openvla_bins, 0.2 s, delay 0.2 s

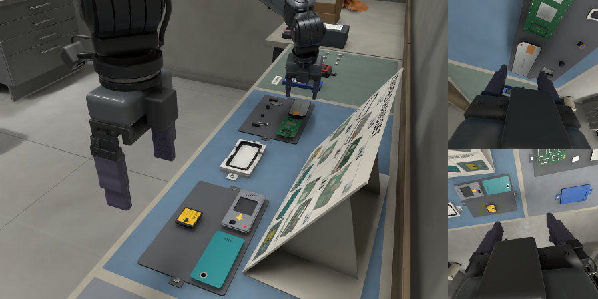R -101 28 460, -2 83 56, -37 51 -77, 94. L 230 -169 1095, 9 62 78, -97 -13 22, 66. Base. Camera 540, 2 -83 -56

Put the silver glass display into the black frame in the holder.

128 128 128 128 128 128 255 128 128 130 129 129 130 179 128 128 128
